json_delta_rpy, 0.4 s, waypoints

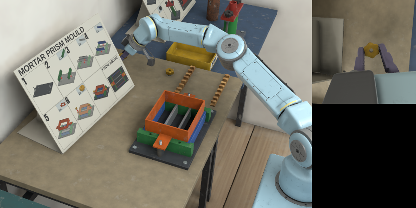R 816 -284 852, 61 9 -79, 15 -99 0, 32. Camera 102 1130 1893, 29 -72 -63, -92 -39 2

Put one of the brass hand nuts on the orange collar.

{"arm": {"position": {"x": -141.6, "y": 62.9, "z": 40.5}, "rotation": {"roll": 0.3, "pitch": -0.3, "yaw": 4.9}, "grip": 0.29}}
